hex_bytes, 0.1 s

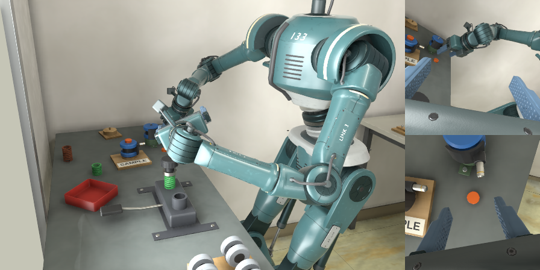R -116 497 1289, -35 88 32, 68 1 73, 60. L -49 322 933, -7 7 99, 90 -42 10, 110. Base. Camera 574, 1 36 93, 100 -1 0

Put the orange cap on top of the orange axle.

8057FE885800800800AAA800800800800800800000800800800
